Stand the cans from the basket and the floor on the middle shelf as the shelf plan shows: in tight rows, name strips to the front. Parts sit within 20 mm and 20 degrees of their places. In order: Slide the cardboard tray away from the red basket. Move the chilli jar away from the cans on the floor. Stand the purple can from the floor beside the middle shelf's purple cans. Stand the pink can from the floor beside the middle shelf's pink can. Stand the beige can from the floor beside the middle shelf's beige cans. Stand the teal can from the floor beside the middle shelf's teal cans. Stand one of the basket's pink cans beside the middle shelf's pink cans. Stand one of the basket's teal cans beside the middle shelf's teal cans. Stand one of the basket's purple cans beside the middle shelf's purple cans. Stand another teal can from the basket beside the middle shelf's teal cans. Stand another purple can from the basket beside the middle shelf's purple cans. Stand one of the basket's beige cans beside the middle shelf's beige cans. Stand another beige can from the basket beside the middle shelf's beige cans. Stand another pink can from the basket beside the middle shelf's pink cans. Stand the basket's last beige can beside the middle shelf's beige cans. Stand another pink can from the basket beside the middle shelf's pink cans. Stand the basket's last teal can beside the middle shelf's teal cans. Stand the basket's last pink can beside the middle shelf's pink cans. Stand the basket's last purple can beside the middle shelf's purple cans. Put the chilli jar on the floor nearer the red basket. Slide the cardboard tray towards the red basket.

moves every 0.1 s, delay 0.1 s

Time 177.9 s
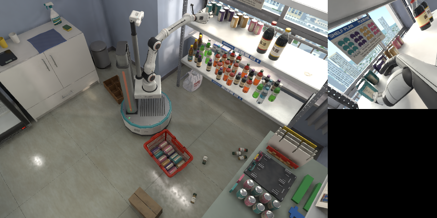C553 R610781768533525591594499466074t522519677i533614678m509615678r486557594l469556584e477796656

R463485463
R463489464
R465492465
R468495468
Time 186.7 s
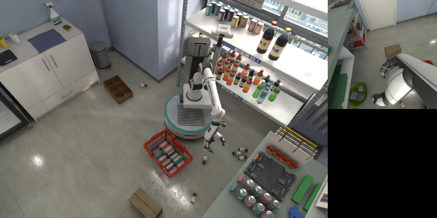C553 R607881440549576456413539470084t521514677i533619678m509619678r486557594l469556584e590801583

R465538503508509502500
R465539505508509502500
R466538507509509502500
R466538507509509502500
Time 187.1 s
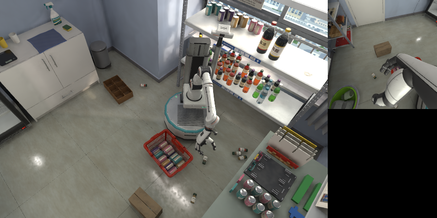C553 R591899442542582461409540488084t521514677i533619678m509619678r486557594l469556584e589805575

R466537509508508502500
R465538512509508502500
R466537513509509502500
R467536514508509502500
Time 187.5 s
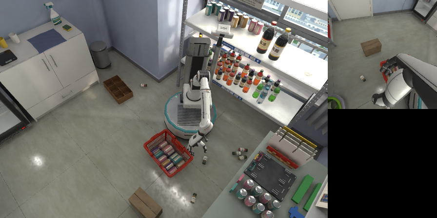C553 R576916447536587467408539505084t521514677i533619678m509619678r486557594l469556584e585810567

R467537516508509502500
R467537518509509502500
R468536519509509502500
R469536520509509502500
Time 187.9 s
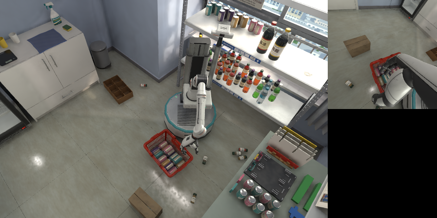C553 R561933455530592474409536522084t521514677i533619678m509619678r486557594l469556584e581815560

R469536522509509502500
R469535523509509502500
R471534524508508502500
R471535526508509502500
